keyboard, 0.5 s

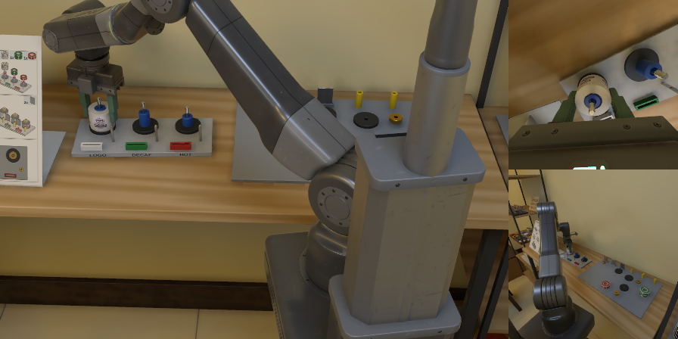R -327 923 1351, 0 100 0, 94 0 -33, 53. Base. Camera 975, 1 62 78, 100 -1 0

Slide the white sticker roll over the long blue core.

> w1 z17
